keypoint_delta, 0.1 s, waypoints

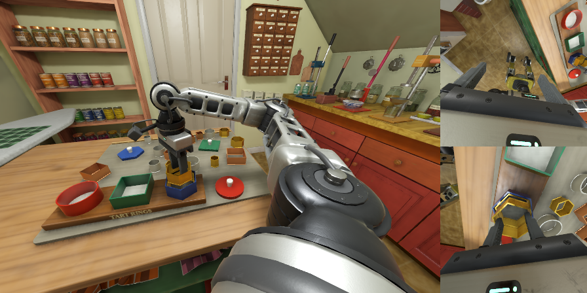R -121 273 347, 1 100 -1, -67 2 75, 46. L -367 -70 -69, 0 100 0, 51 0 86, 110. Base. Head -59 30. Camera 386, 0 49 87, 100 0 0

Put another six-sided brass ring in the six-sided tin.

R501518500504500497497500502 L500500499 B501500501 E505499
